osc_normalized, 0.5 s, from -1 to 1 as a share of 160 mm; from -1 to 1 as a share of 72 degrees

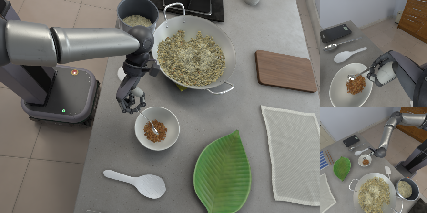R 548 -348 139, 54 -44 -72, -81 -49 -31, 0, tips 14 32 90, 16 42 91, 5 38 53, -8 36 48. Camera 548 -543 682, 11 37 -92, 98 9 15

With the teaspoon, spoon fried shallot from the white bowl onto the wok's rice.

[0.027, 0.020, -0.010, -0.013, 0.023, -0.003, 1.00, 0.000, 0.000, 0.000, 0.000, 0.000, 0.000, 0.000, 0.000, 0.000, 0.000, 0.000, 0.000]
